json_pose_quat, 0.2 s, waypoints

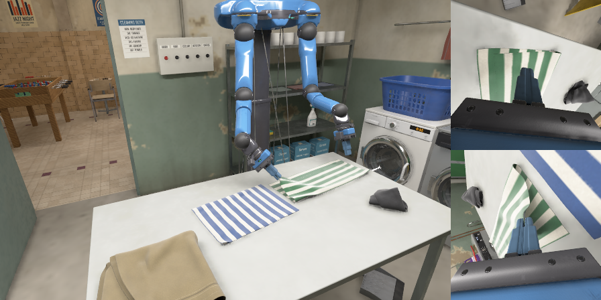R 627 -333 902, 55 50 -66, -34 -59 -73, 2. L 596 119 912, 42 0 -91, 91 10 41, 0. Base. Camera 1490 -947 1476, -85 36 -39, 40 92 -3
{"right": {"position": [0.627, -0.333, 0.902], "rotation": [0.355, -0.869, 0.277, -0.205], "gripper": 0.002}, "left": {"position": [0.596, 0.119, 0.912], "rotation": [0.158, 0.657, 0.723, 0.142], "gripper": 0.000}, "base": [0.000, 0.000, 0.000]}

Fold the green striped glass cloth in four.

{"right": {"position": [0.618, -0.334, 0.892], "rotation": [0.363, -0.860, 0.299, -0.199], "gripper": 0.000}, "left": {"position": [0.594, 0.116, 0.903], "rotation": [0.115, 0.661, 0.734, 0.105]}}
